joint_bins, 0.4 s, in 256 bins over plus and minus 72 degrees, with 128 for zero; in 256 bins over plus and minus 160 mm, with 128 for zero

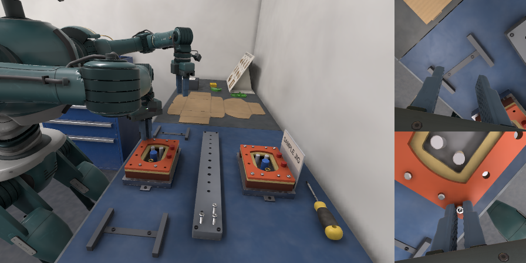R joints 90 2 -96 106 -91 84 -35, 312 74 872, 0 0 -100, -67 -74 0, 9. L joints 102 64 -91 113 -81 97 -93, 407 284 976, 0 0 -100, 60 -80 0, 42. Torso joints 339. Base. Camera 519 -551 1202, -5 90 -43, 100 7 4

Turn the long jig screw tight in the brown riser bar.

128 128 128 128 128 129 213 0 128 128 128 128 128 128 128 97 128 128 128 128
